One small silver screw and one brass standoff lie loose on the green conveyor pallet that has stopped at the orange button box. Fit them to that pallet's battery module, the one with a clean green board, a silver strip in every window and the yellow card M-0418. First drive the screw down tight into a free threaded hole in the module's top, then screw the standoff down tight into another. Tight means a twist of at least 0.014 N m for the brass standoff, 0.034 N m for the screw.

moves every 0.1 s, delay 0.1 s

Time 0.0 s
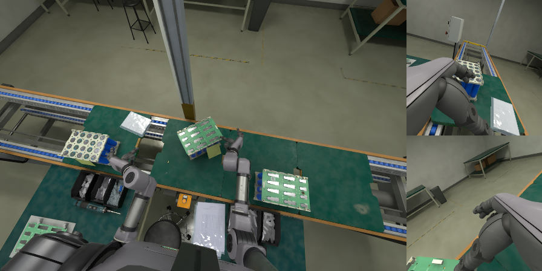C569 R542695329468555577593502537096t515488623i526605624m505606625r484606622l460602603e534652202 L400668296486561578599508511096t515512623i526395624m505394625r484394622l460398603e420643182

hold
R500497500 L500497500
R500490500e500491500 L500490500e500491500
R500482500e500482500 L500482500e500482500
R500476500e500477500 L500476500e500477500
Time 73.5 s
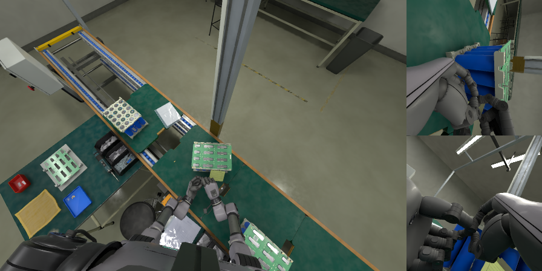C569 R497727266463554576482416551000t515540608i521550610m505545564r488542558l472539552e533652183 L496728264583479551526433430000t515463608i521449609m505456569r488459561l473461555e440651198

hold
Rt500498500i500501500
Rt500498500i500502500 L501500500
Rt501493500i501506499
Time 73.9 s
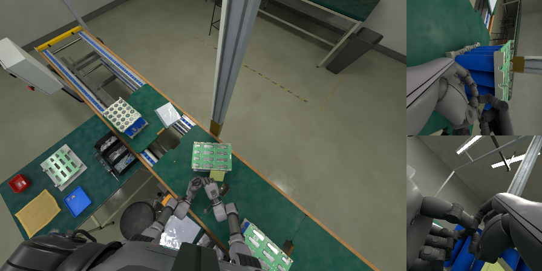C569 R496727266463554576482416551000t514539608i521551610m505545564r488542558l472539552e533652183 L496728264583479551526433430000t515463608i521449609m505456569r488459561l473461555e440651198

Rt501489500i501511499m500499505r500499504l500499503
Rt502488500i501509500m500499507r500499505l500499505
Rt502490501m500499507r500499506
Rt501497501m500500505r500499505l500499504
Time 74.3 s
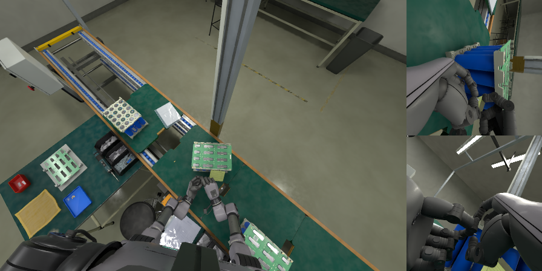C569 R496727266463554576482416551010t515527608i522562609m505543570r489541562l473538556e533652183 L496728264583479551526433430000t515463608i521449610m505456569r488459561l473461555e440651198

Rt500503500m500500503
Rt499506500m500500502
hold
hold
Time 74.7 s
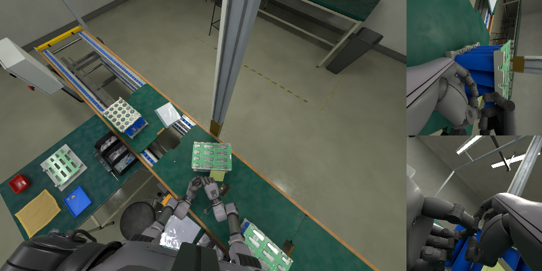C569 R496727266463554576482416551008t515529608i522562609m505543574r489540566l473538559e533652183 L496728264583479551526433430000t515463608i521449610m505456569r488459561l473461555e440651198

hold
hold
hold
Rt501501500
L499500500
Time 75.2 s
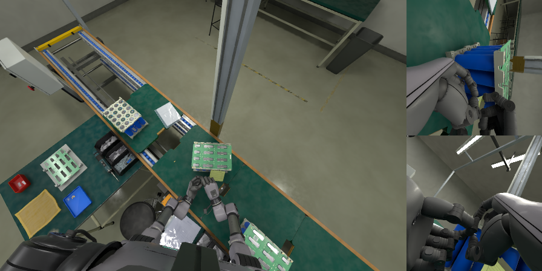C569 R496727266463554576482416551007t515530609i522562609m505543574r489540566l473538559e533652183 L496728264583479551526433430000t515463608i521449610m505456569r488459561l473461555e440651198

L498500499
Rt500501499 L496501498
L494502496
L492502495
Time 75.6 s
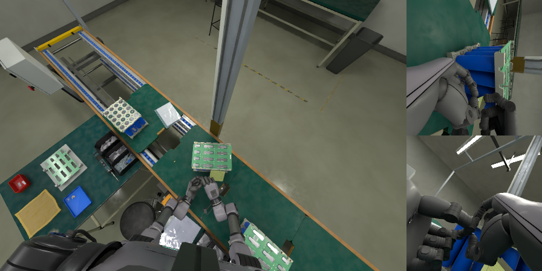C569 R496727266463554576482416551006t516531608i522562609m505543574r489540566l473538559e533652183 L495729264583480551526433430000t515463608i521449610m505456569r488459561l473461555e439651197

Rt500499500 L490502494
L488503493
L490502494
L495501497
